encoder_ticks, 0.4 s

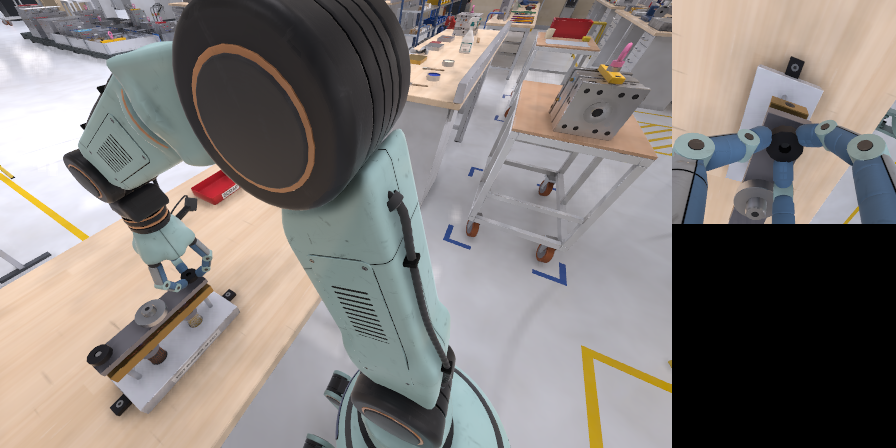R joints 3 4 106 1 60 -167, 408 -20 1024, 0 1 -100, -96 28 0, 23, tips 0 -20 144, 18 9 144, -16 9 144. Torso joints 216. Base. Head -66 45. Camera 9 136 1467, 29 -65 -70, -92 -40 0
2084,2089,3255,2060,2732,145,23,0,-20,144,18,9,144,-16,9,144,216,0,0,2048,1294,2554

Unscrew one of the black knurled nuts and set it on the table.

2088,2087,3257,2063,2730,171,2,0,-4,135,-4,-5,129,7,0,129,216,0,0,2048,1294,2554
